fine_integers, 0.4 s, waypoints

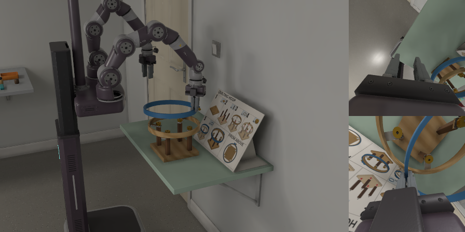R 482 -216 204, -5 -6 -100, -80 60 0, 8. L 341 190 281, -1 -1 -100, 48 -87 0, 39. Base. Camera -228 -2114 972, 28 89 -37, 95 -30 -1
48191,-21632,20358,13689,-27453,520,848,34107,19015,28144,30341,7839,-191,3905,0,0,0

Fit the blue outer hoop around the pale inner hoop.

48244,-29859,20020,16553,-26418,-304,0,34107,18974,28149,30357,7841,-193,3905,10,-13,5
